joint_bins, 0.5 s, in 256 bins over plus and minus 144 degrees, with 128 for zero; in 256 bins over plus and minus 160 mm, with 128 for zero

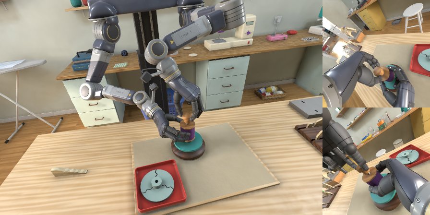R joints 53 32 -103 94 -29 -26 142, 531 25 104, 37 86 -34, 92 -40 0, 46, tips 16 16 124, 25 77 125, 6 77 125, -10 43 56, -22 41 51. L joints 3 97 -105 79 68 -96 122, 532 29 176, 0 0 -100, -69 -72 0, 29, tips 15 -25 125, 24 -68 125, 6 -69 125, -10 -40 66, -21 -39 59. Torso joints 593. Base. Camera 979 -119 542, -82 11 -57, 20 97 -11

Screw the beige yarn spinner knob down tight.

128 128 128 128 128 128 128 82 128 128 128 128 128 128 128 128 128 128 128 128 128 128 128 138 130 128 140 122 144 108 28 129 116 124 127 133 127 128 133 126 128 128 126 129 128 126 127 128 128 128
